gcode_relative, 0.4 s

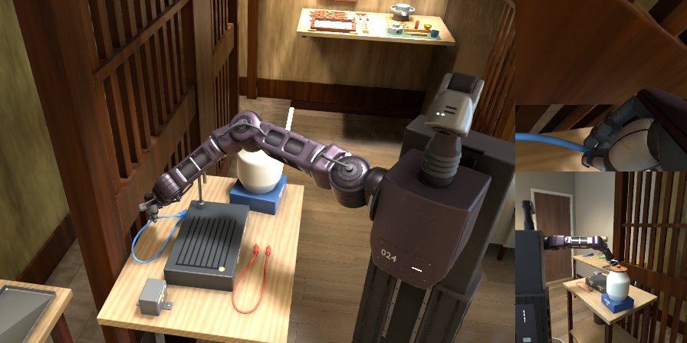R 204 -718 77, 2 -5 -100, -29 -96 4, 1, tips 14 32 106, 20 44 106, 6 45 106, -8 34 49, -18 34 44. Base. Camera 847 176 980, -65 -51 -57, -63 78 2

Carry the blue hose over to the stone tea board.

G91 G1 X31.5 Y19.4 Z60.0 A-0.1 B0.1 C8.1 S0.0
M100 (ring) 0.1 1.0 -1.4
M100 (little) -0.2 0.9 -0.9
